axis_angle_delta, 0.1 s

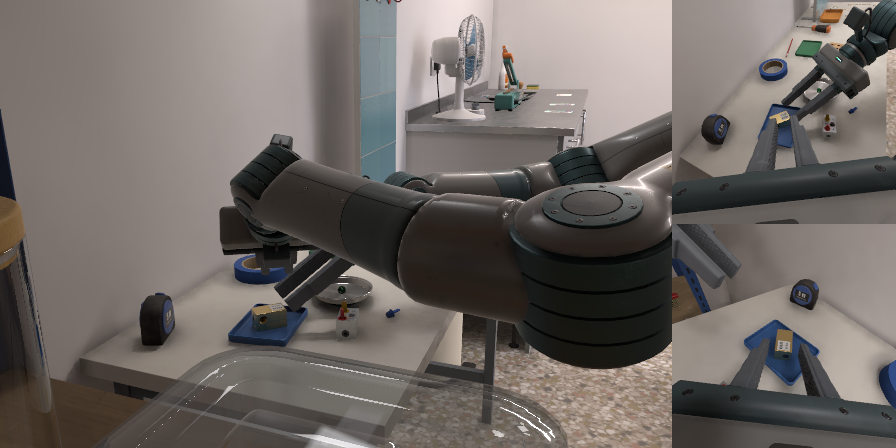R 762 315 51, 45 70 -56, 84 -55 0, 49. L 710 401 142, 52 -60 -61, -75 -66 0, 21. Camera 164 1031 442, 55 -79 -28, -82 -57 -2

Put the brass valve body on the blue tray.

right position: -1.4 -2.1 5.5; rotation: 0.21 0.46 0.86 0.2
left position: 0.0 0.0 0.0; rotation: 0.68 -0.68 0.27 0.2
